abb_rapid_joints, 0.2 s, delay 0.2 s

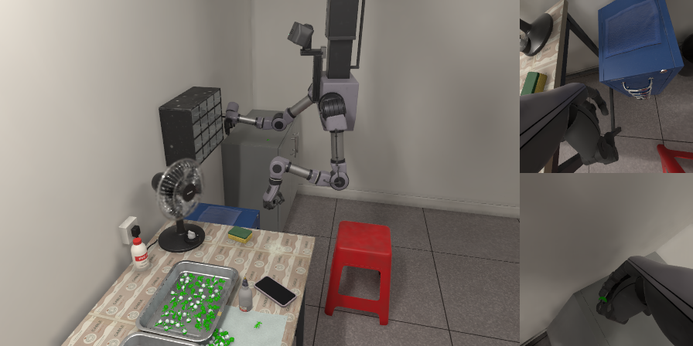R joints 42 9 58 -26 -84 67, 641 -445 874, 3 2 -100, 30 -95 -1, 7, tips 15 33 124, 21 57 125, 5 54 125, -12 42 58, -28 39 52. L joints -12 10 122 1 -103 22, 303 328 767, -46 -7 -88, -82 -34 46, 18, tips 16 -24 108, 23 -69 110, 5 -44 74, -11 -40 66, -27 -38 60. Torso joints 419. Base. Camera 295 2011 1797, 5 -89 -45, -100 -5 -2
T_ROB_R: MoveAbsJ [42.4,8.5,57.7,-26.4,-84.2,67.4], vmax, fine, tool0;
T_ROB_R: g_MoveTo 7.3;
T_ROB_R: Set_thumb [15.5,33.3,124.2];
T_ROB_R: Set_index [21.3,57.0,125.4];
T_ROB_R: Set_middle [5.0,54.4,125.3];
T_ROB_R: Set_ring [-11.6,41.8,57.8];
T_ROB_R: Set_little [-27.5,39.3,52.3];
T_ROB_L: MoveAbsJ [-12.0,10.1,122.1,1.1,-103.0,22.2], vmax, fine, tool0;
T_ROB_L: g_MoveTo 17.9;
T_ROB_L: Set_thumb [15.6,-23.5,108.5];
T_ROB_L: Set_index [22.9,-69.2,109.9];
T_ROB_L: Set_middle [5.0,-43.8,74.3];
T_ROB_L: Set_ring [-11.3,-39.9,66.4];
T_ROB_L: Set_little [-27.0,-37.6,59.9];
Set_torso [419.4];
Set_base [0.0,0.0,0.0];

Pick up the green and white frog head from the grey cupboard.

T_ROB_R: MoveAbsJ [42.3,8.5,57.5,-26.4,-84.1,67.4], vmax, fine, tool0;
T_ROB_R: g_MoveTo 0.0;
T_ROB_R: Set_thumb [15.2,40.1,122.5];
T_ROB_R: Set_index [21.4,53.4,124.4];
T_ROB_R: Set_middle [5.0,50.5,123.4];
T_ROB_R: Set_ring [-11.6,41.8,57.7];
T_ROB_R: Set_little [-27.4,39.7,52.9];
T_ROB_L: MoveAbsJ [-12.1,10.0,121.8,1.0,-102.6,22.2], vmax, fine, tool0;
T_ROB_L: g_MoveTo 17.7;
T_ROB_L: Set_thumb [15.2,-23.5,107.8];
T_ROB_L: Set_index [23.0,-69.3,109.2];
T_ROB_L: Set_middle [5.0,-43.8,74.6];
T_ROB_L: Set_ring [-11.1,-39.9,66.0];
T_ROB_L: Set_little [-27.0,-37.6,60.1];
Set_torso [425.6];
